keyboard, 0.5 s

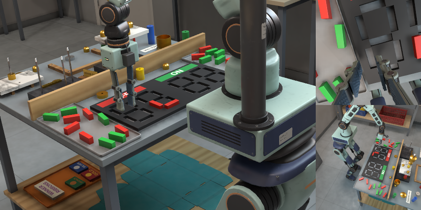R -154 671 1440, 0 100 0, 74 0 67, 30. Base. Camera 750, -4 43 90, 100 8 0

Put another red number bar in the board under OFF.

> a82 f3 s68
